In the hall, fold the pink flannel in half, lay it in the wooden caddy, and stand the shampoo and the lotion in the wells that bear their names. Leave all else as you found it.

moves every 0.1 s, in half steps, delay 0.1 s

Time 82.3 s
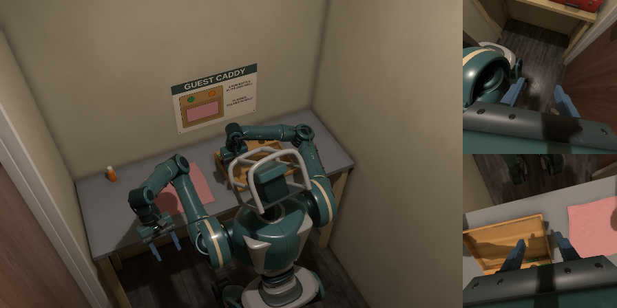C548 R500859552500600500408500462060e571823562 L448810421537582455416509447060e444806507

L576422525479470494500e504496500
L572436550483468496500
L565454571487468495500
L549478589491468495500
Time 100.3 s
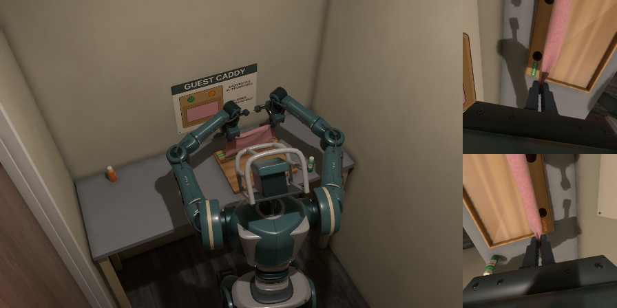C548 R547856612493598517462482591007e600817549 L495855591493599516537517409007e444819534

hold
R500500500
hold
hold
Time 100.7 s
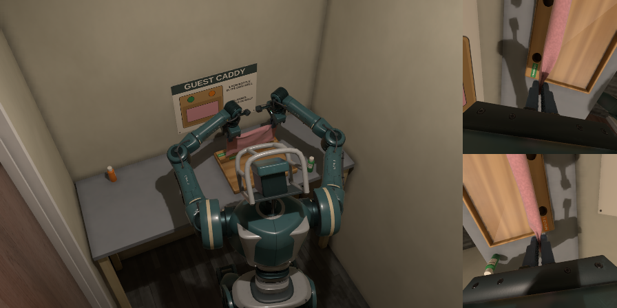C548 R546856612493598517462482591007e600817550 L494855591493599516537517409007e444819534

hold
hold
hold
hold
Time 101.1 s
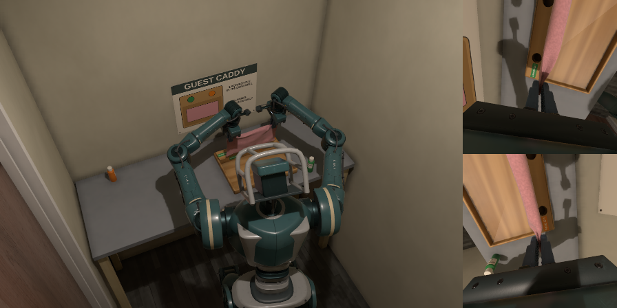C548 R546856612493598517462482591007e600817550 L494855591493599516537517409007e444819534

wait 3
R500526498502500502500 L500526498502500502500
R501554494506500503500 L501552494506500501500
R504570485506502503500 L504568485508502503500
R509570475506502503500 L509570475508502503500
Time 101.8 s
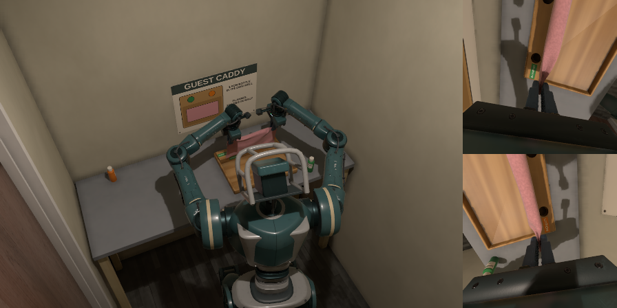C548 R547863611492598519462479590007e605822549 L494862590492598518537520409007e441824533

R514564462508500503500 L514564462508500503500
R519560453509500505500 L517558454508500503500
R520554449509502505500 L520554449508502503500
R522552447506502503500 L522552447508502503500
